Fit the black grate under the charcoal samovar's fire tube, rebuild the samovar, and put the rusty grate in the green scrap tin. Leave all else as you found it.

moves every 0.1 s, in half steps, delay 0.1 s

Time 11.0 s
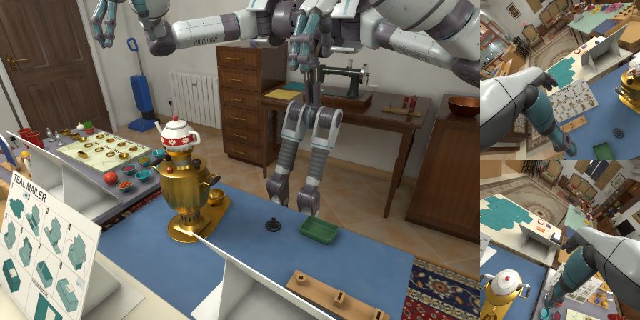C529 R423516466500600499436499423119t521486652i530630654m506630655e414528577 L538529425501600501558499581119t521524646i530361648m506361650e651535437

L405534533498498501500t500493501i500510503m500506501e415506478
L403536534501498502500t500501499i500500499m500501500e416500480
L403538534501496502500t500498501i500499500e417494482
L405536533t500502500i500495498e412500485
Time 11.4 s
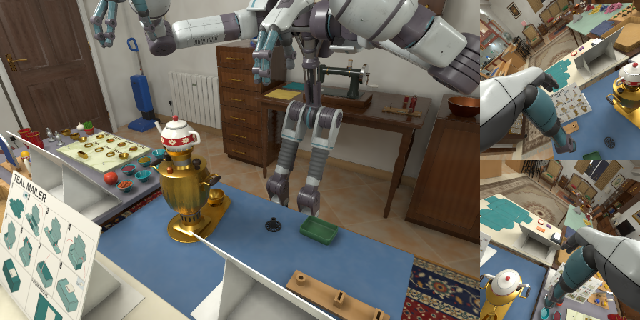C529 R423516466500600499436499423119t521486652i530630654m506630655e414528577 L518536432501600501556499583119t521519648i530369651m506366651e633536432

L403534534498498501500i500498500m500498500e404512491
L403534534498498501500m500499500e411498493
R495500506500498500500 L403534534e418486496
R488504514500494500500 L405536533498498501500e414494501
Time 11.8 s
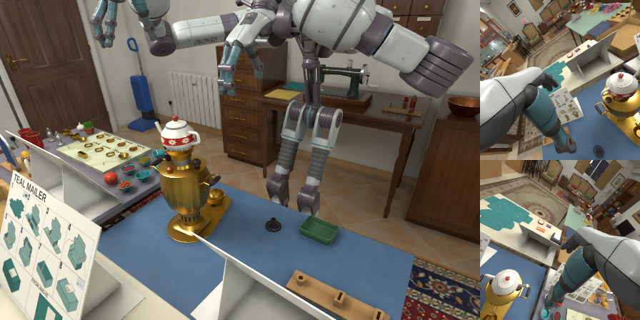C529 R423516466500600499436499423119t521486652i530630654m506630655e414528577 L498544439501600500555499584119t521521648i530363650m506363651e613536429

R471508529500492500500 L405536533e408510506
R454514542500490500500 L403536534501498502500e405516510
R439520555502488499500 L403536534501498502500
R437520559500486500500 L403534534498498501500
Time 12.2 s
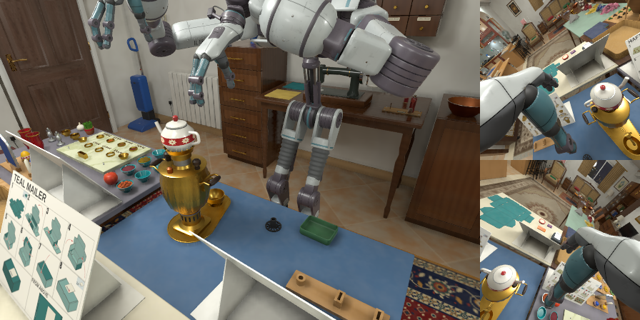C529 R417518472500600500440499420119t521486652i530630654m506630655e412530584 L478551446501600500553499585119t521521648i530363650m506363651e594536430

R449516549499488498500 L404536535498498501500
R466510535500490500500 L410536533e416512524
R483504517 L425534526500498503500e432508523
R494500505500498500500 L442530515
